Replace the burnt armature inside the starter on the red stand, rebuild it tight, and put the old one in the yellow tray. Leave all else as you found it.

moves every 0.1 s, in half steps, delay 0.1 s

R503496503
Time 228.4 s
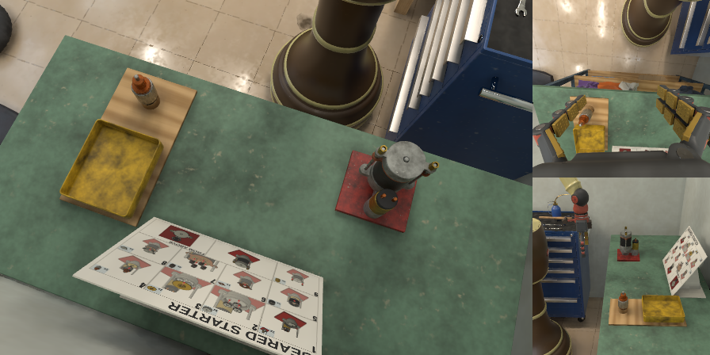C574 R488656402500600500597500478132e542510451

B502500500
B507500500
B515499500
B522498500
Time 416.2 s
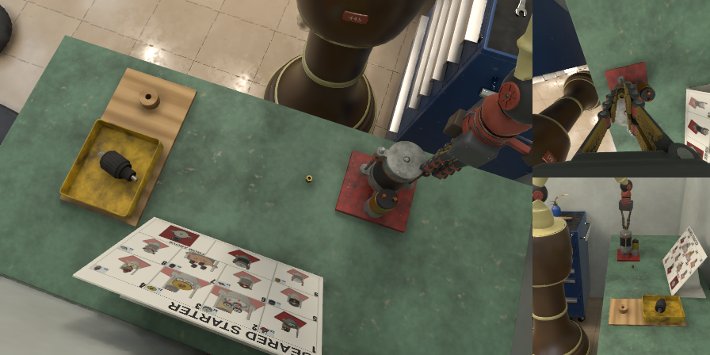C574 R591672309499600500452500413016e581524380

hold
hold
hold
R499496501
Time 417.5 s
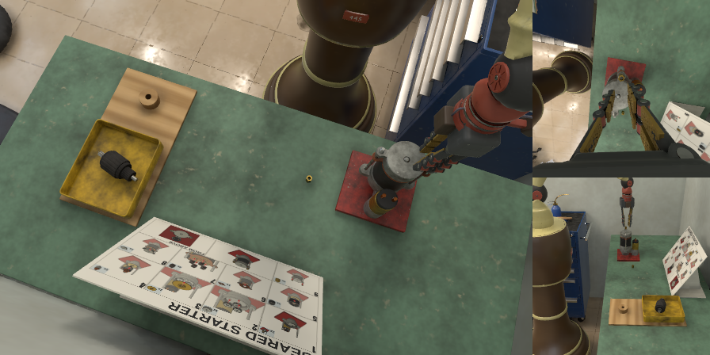C574 R579665310500600500509500400026e574519384

R423496513500384500500
R424496511500384503500
R424496511500384503500
R424496511500384503500
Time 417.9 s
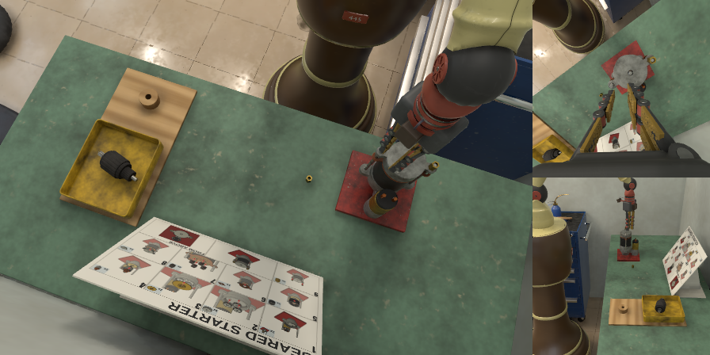C574 R564664312500600500579500439026e566519385

R423496510501384501500
R426500510500384503500
R430504509499384501500
R439512509499384501500
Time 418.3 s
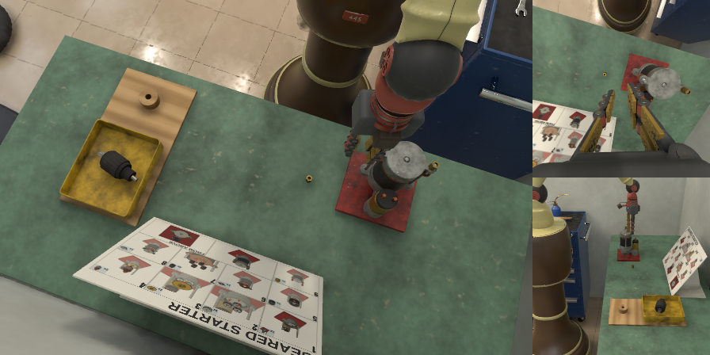C574 R550665313500600500600500507026e561519386

R447520507500386503500
R457530506500386503500
R464536505500384503500
R474546504499384501500
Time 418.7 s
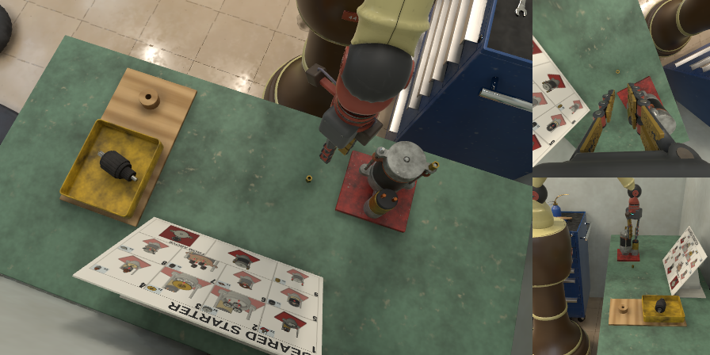C574 R539669314500600500563500578026e555522384

R481556506500384500500
R488562505499386501500
R496568504499386501500
R500570503499384501500
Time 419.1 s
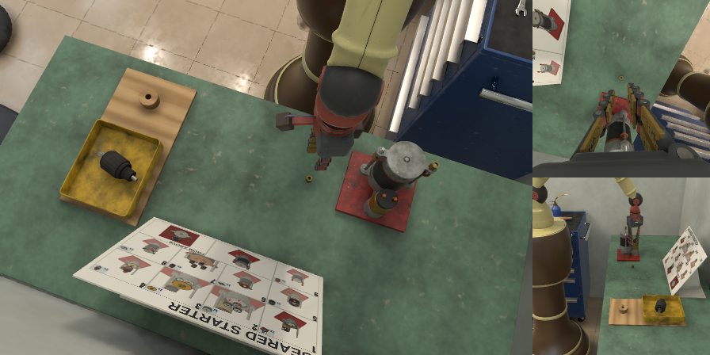C574 R535683315500600500475500597026e551531377

R501572501499388501500
R500574503499408501500
R500578503499432501500
R500570503499464501500
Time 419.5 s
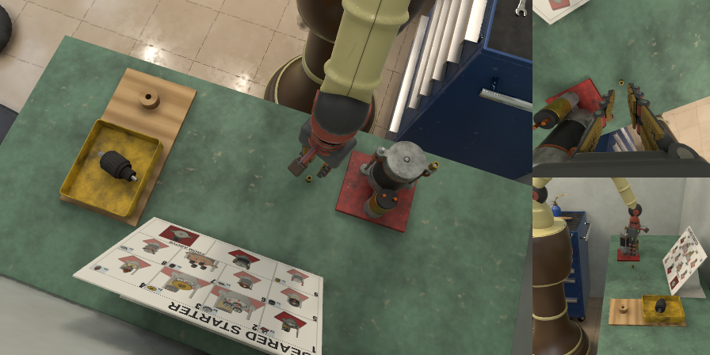C574 R535699315500600501417500556026e549542369

R501560504
R500532503
R498510504499500499500
hold
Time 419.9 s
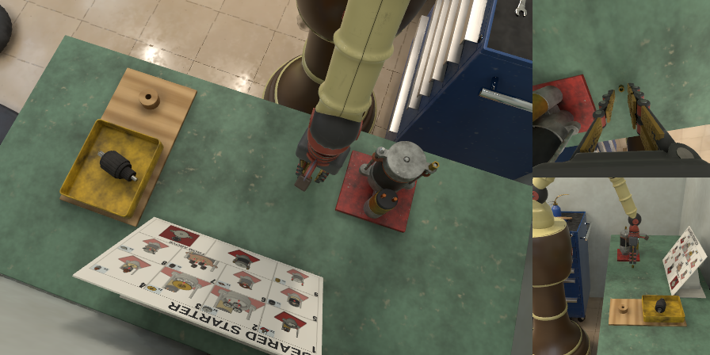C574 R535710315500600501412499547026e548549366

hold
R499500501500538500500
R500504500500578500500
R500508500500600500500
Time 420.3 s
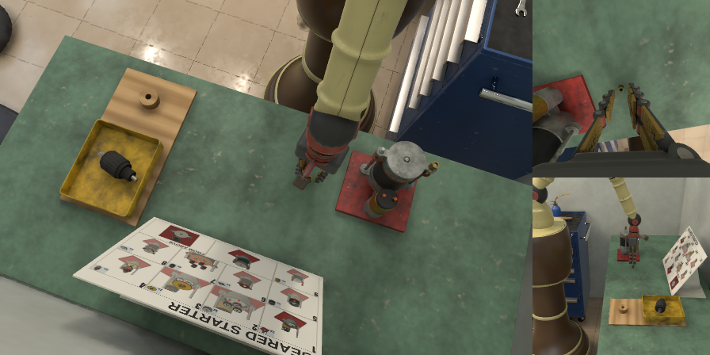C574 R535710315500600501421500562026e548549366

R500510503499602501500
R500518506500592500500
R500526506500576500500
R499530501500546500500
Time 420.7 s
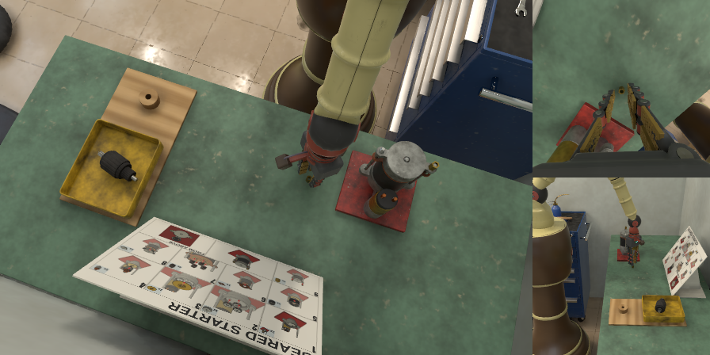C574 R535713315500600500471500596026e548551365

R499526501499516499474
R499514501497502500500
R500502503
hold
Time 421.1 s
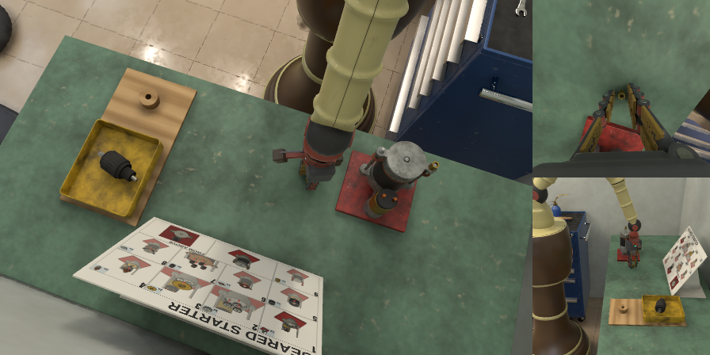C574 R535718315500600500491500600026e547556363

hold
hold
R499498501
hold
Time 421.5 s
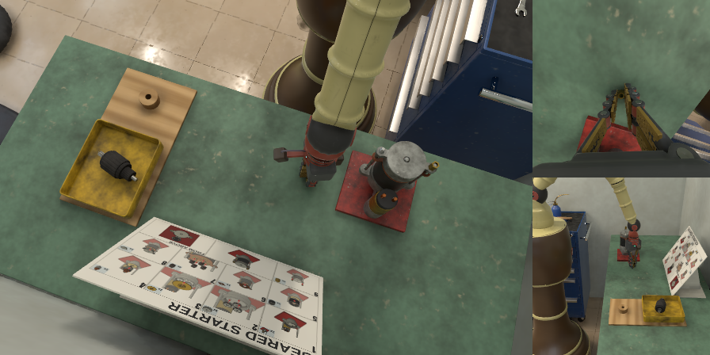C574 R535718315500600500491500600012e547556363

hold
hold
hold
hold
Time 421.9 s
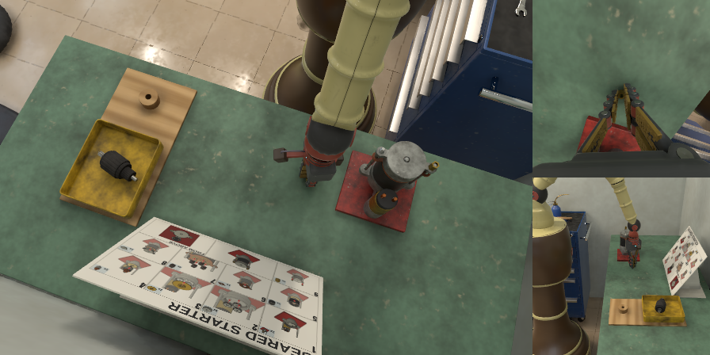C574 R535718315500600500491500600011e547556363

hold
R500472503
R500444503
R499410501500500500500
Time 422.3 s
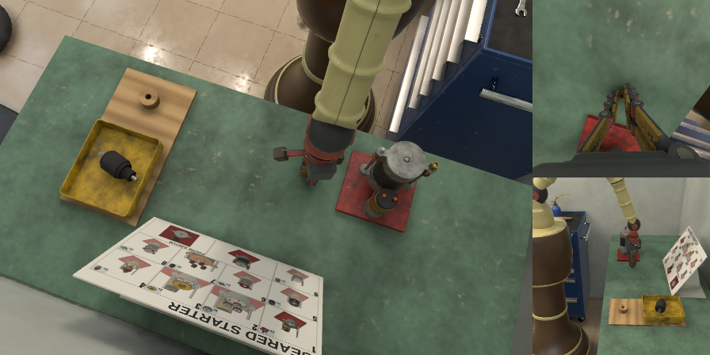C574 R535713315500600499491501600011e548551365

R500394506
R499382501
R499380501
R499380499
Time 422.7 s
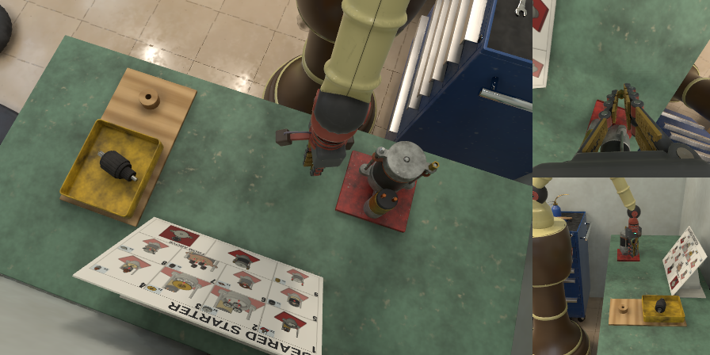C574 R535694315500600499491501600011e550539372

R500382500
R508386500501492499500
R524396503501482499500
R554426506503464500500
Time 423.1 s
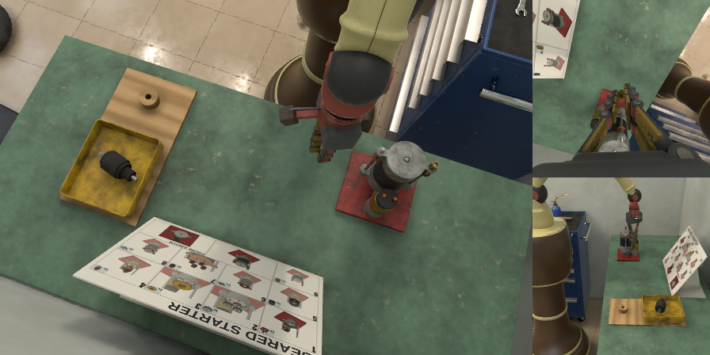C574 R537668315500600499485501599011e555521385

R582460507503444500500
R603492507501430501500
R607508506500426500500
R593516508500436497500
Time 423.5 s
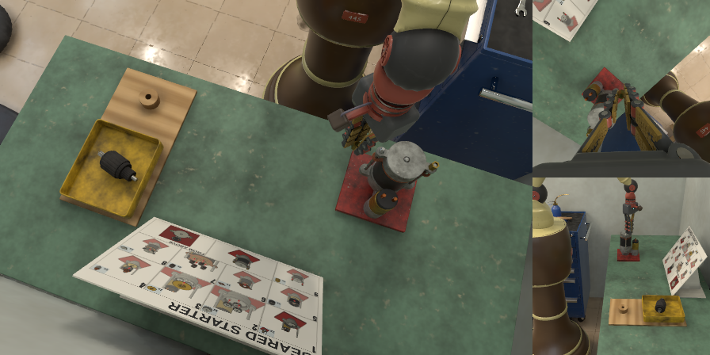C574 R553664316499600500449499586011e562518388

R569512508500452497500
R534504507500474497500
hold
R497496503
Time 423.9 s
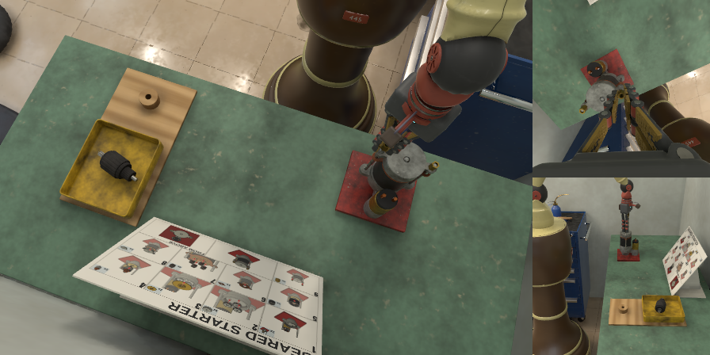C574 R566667317500600500427499568011e569518387

R499496501499500499500
hold
hold
R500508503
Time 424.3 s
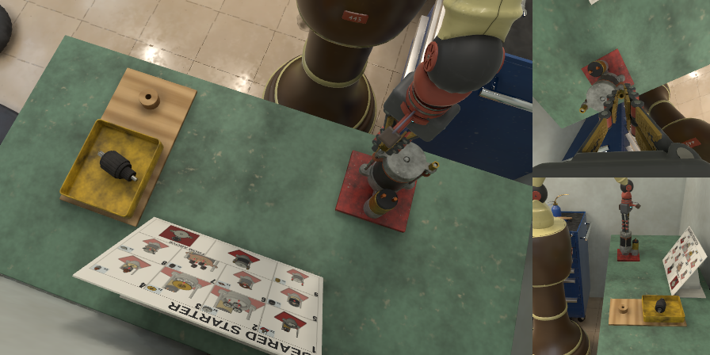C574 R566667317500600500427500568011e569518387

R500516503
R498522504
R497518503
R498512504
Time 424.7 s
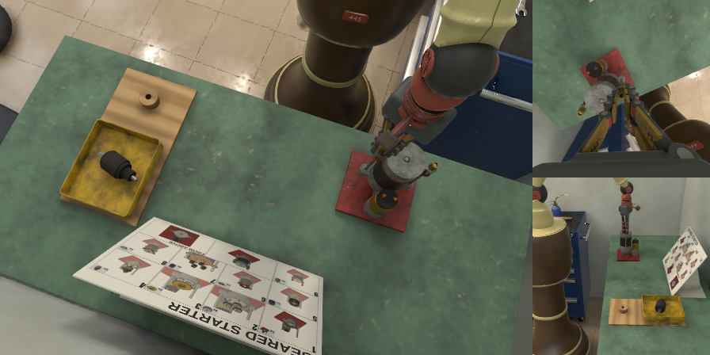C574 R566671317500600500427500568011e568520385

R500506503
hold
hold
R500506503500548500500
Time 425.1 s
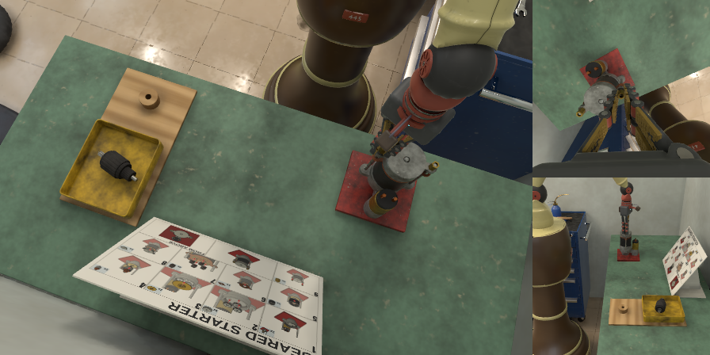C574 R566671317500600500427500568011e568521384

R499506501500596500500
R499506501500620500500
R499506501499622499500
R499504501499624499500
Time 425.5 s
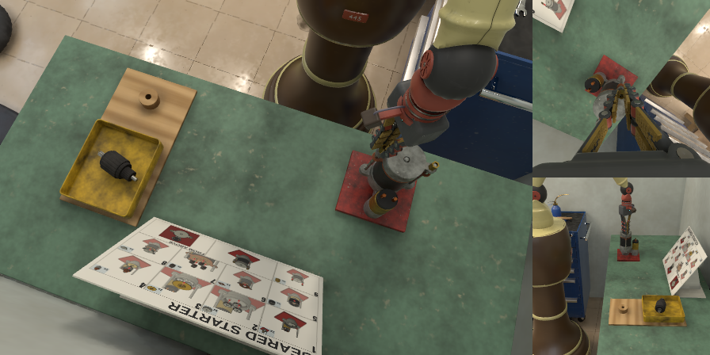C574 R566671317500600500493500600011e568521384

R499504501499624499500
R500504503499624499500
R500504503499622499500
R500504503499622499500
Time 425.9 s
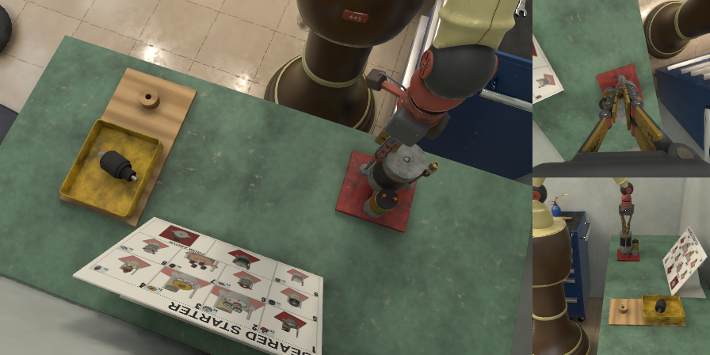C574 R566671317500600500572500569010e569521384

R500504503499624499500
R500502503499624499500
R500502503499624499500
R500502503499622499500
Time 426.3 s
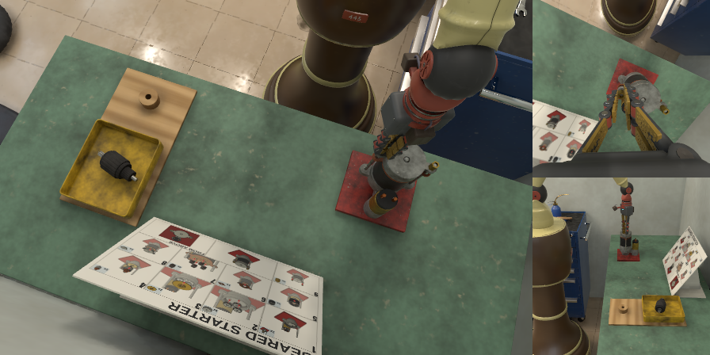C574 R566671317499600500599501489010e569521384

R500502503499622499500
R500502503499624499500
R500502503499624499500
R500500503499624499500
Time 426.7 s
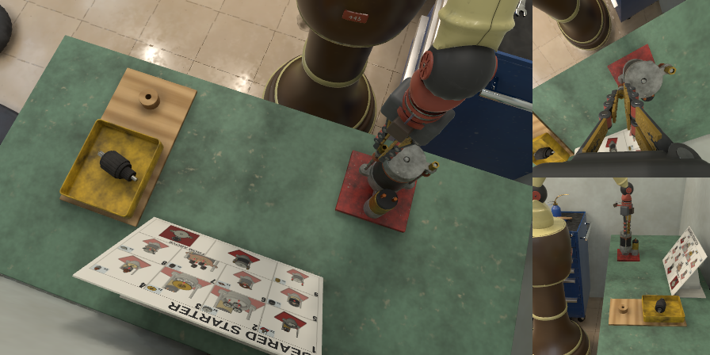C574 R566671317500600501556501417010e568521384

R500500503497624500500
R500500503497622500500
R500500503499622499500
R500500500499624499500
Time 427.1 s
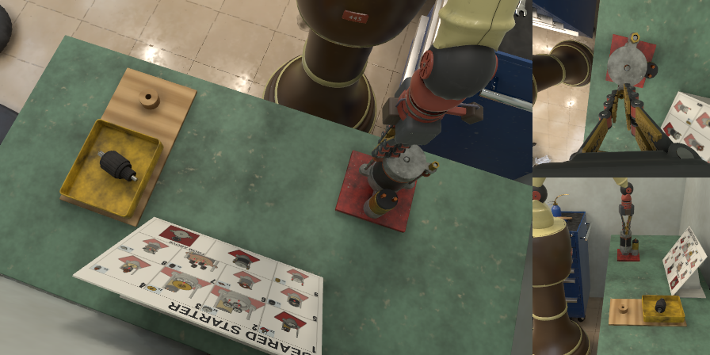C574 R566671317500600501473501404010e568521384

R500500500499624499500
R500498500497622500500
R499498501497614500515
R499498501499576499511
